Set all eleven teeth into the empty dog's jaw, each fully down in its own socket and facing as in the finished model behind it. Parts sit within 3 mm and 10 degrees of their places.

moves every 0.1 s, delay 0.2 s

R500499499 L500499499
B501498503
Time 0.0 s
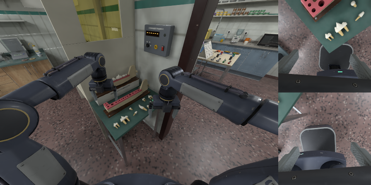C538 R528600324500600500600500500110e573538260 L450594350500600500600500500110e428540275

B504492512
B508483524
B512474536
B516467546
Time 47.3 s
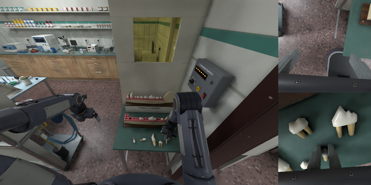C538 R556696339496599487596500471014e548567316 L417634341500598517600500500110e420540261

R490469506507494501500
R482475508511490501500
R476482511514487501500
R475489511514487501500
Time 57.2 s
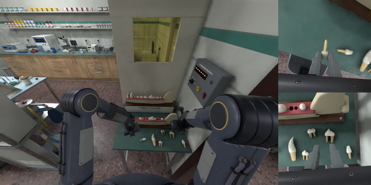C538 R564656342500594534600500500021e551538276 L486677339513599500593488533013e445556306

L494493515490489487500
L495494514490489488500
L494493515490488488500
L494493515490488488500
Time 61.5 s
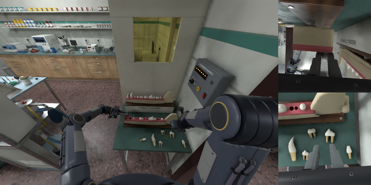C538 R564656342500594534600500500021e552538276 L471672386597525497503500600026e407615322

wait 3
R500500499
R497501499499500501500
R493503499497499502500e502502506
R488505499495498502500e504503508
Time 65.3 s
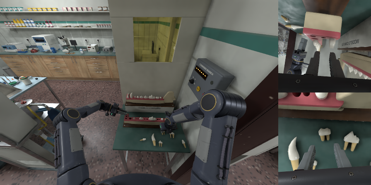C538 R551685349497598519599500513039e566557304 L472664381589545494503507600029e409595319

R499500499501500500500 L519487485495501519500
L518488485495501519500
L518487485495501519500
R501499499 L518487485495501519500
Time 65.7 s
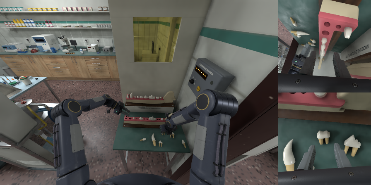C538 R552686349497598520599500513039e565558305 L479659376574567489502515599036e420579317

L518486485495501519500
L518486485495501519500
L517487485495501519500
L517486485495501519500
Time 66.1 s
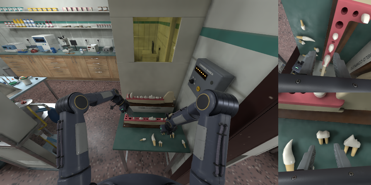C538 R552686349497598520599500513039e565558305 L486654370553583483498522598036e433568315

L517486485495501519500
L517485485495501519500
L517485485495501519500
L516486486496500518500e532500498
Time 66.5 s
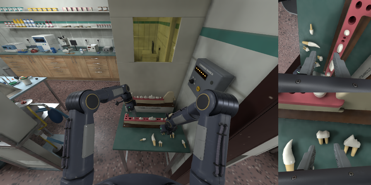C538 R552686349497598520599500513039e565558305 L494648364529593476492528596036e449562312

L513488488497500515500
R499499499 L509491490497500511500
L505494494498501506500
hold
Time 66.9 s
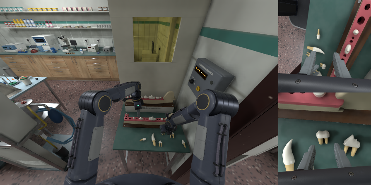C538 R552686349497598520599500513039e565558305 L499644360509595471486530594036e459562311

L499500499500500500500
hold
R499501499
R498511501
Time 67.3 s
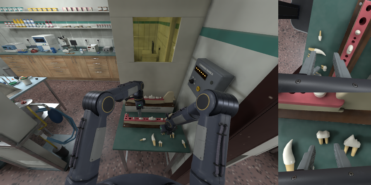C538 R552686349497598520599500513039e565558305 L500643359507595470486531594036e461562311

R497521504
R497524505
R499519504
R499510501
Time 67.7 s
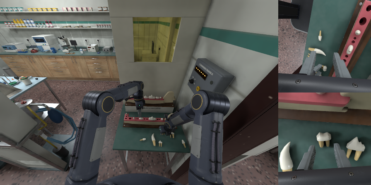C538 R551693350497598520599500513039e562563311 L500643359507595470486531594036e461562311

hold
hold
R500499499501500500482
hold
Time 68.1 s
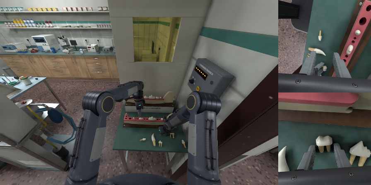C538 R551696351497598520599500513039e561565313 L500643359507595470486531594036e461562311

hold
hold
hold
hold
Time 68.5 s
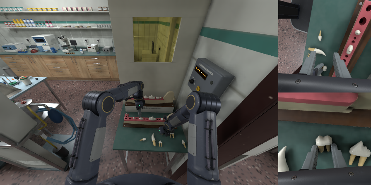C538 R551696351497598521599500513025e560565313 L500643359507595470486531594036e461562311

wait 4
R499499500
hold
hold
hold
R499485497 L499500499
R497469496502500500500
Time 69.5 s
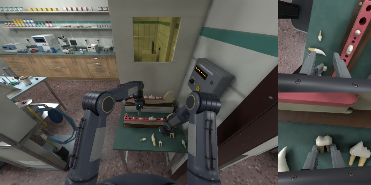C538 R551696351497598521599500513025e560565313 L500643359507595470486531594036e461562311

R491456496507498501500 L498500498
R484454497513496502500 L500500498499499500500
R479459500517495504500 L509501498496498500500
R476466501518495504500 L521503498493496499500
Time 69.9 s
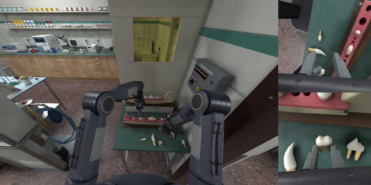C538 R548683350496596527599500515025e559553301 L499644359507595470486531594036e461563311

R477471502519495504500 L533504497490494499500
R475470501520494504500 L541505496487492498500
R476470501520494504500 L545506495486492498500
R477471501519495504500 L544506496486492498500
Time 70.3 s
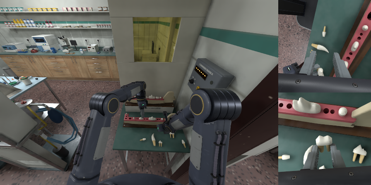C538 R539669351487585550597501522025e545546291 L509645359510591460480542589036e468572317

R481475501516496504500 L536505496489493499500
R486481500512497503500e485499492 L525503497492495499500
R492489499507498501500 L514501497496497499500
hold
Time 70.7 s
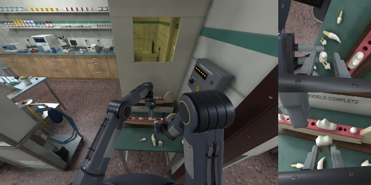C538 R531659351479570568596501529025e536543285 L525647358516582446472557578036e478589322

hold
hold
hold
hold
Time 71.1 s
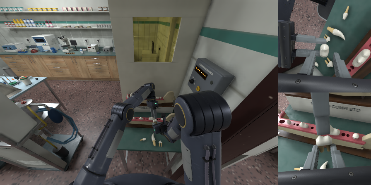C538 R529657351478567571595500530025e534543285 L528647358518581444471559576036e478590323

hold
L498499499
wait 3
L501507493500501499500
L503514487500501498500
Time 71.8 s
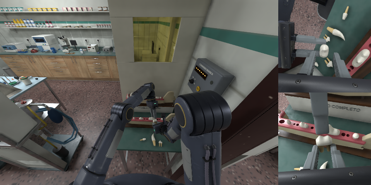C538 R529657351478567571595500530025e534543285 L527647358518581444471559576036e478590323

L504514486
L503510490500501499500
L501506494
hold
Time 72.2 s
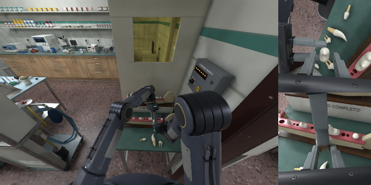C538 R530657351478567571595500530025e535543285 L529652354519581444473559576036e477587322

hold
L499499499500500500481
hold
hold
hold
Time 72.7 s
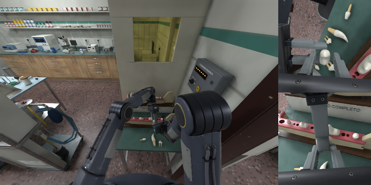C538 R529657351478567571595500530025e534543285 L529653353519580443474560576036e477587322

hold
hold
R499499499500500500515
R499499499500500500514
hold
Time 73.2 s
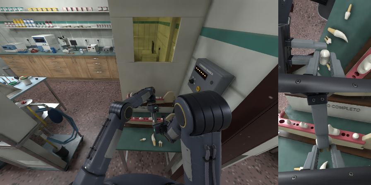C538 R530657351478567570595500530025e535543285 L529653353519580443474560576021e477587322

L500499499
R500498498
R503491491
R508485483500500501500 L500499500
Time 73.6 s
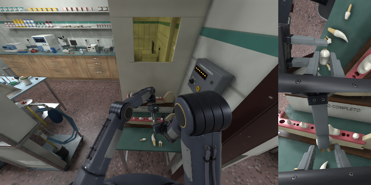C538 R529657351478567570595500530039e535543284 L529653353519580443474560576021e477587322

R519486481495503500500 L500496504503501500500
R529494485489507499500 L502495510506503501500
R535500491486509498500 L505499513510505502500
R536505494485510497500 L508505514513508502500
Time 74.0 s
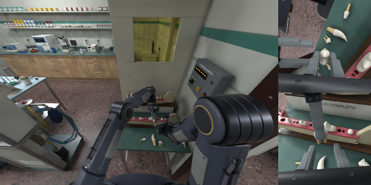C538 R536652345481572567596502526039e547538275 L529652355518582446475557579021e478587322

R536506495484510497500 L510508514516509502500
R536505494484510497500 L511508514516509502500
R537504495485510497500 L511508514516509502500
R534504495485509498500 L511508515516509502500
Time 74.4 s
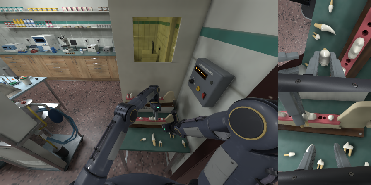C538 R551655343492586551599502512039e563538272 L533655361509592462483539591021e485588319

R526503495487508498500 L510508515516509502500
R519502495491506499500 L511508515516509502500
R509501497495503499500 L510509514516508501500
L510510513515508501500
